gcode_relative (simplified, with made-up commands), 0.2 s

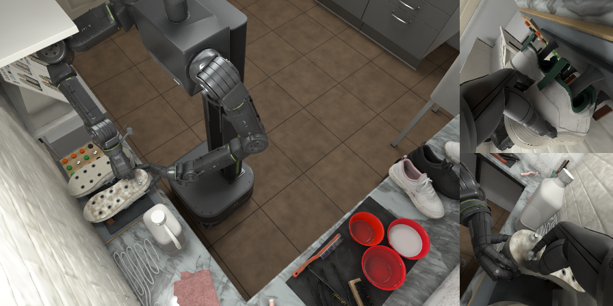R 398 81 186, -7 -2 -100, 26 97 -3, 7, tips 12 25 105, 13 51 106, 5 38 58, -9 35 52, -19 35 47. L 390 93 124, 100 0 7, 0 100 0, 66, tips 13 7 104, 17 -69 106, 4 -73 105, -10 -75 102, -23 -72 92. Base. Camera 463 710 1271, -32 -37 -87, -76 65 0

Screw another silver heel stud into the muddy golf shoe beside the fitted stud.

T1 G91 G1 X0.0 Y0.0 Z0.0 A0.0 B0.0 C0.0 S9.3
T1 M100 (thumb) -2.0 -17.5 5.0
T1 M100 (index) -2.2 17.4 4.8
T2 G91 G1 X0.0 Y0.0 Z0.0 A0.0 B0.0 C0.0 S50.9
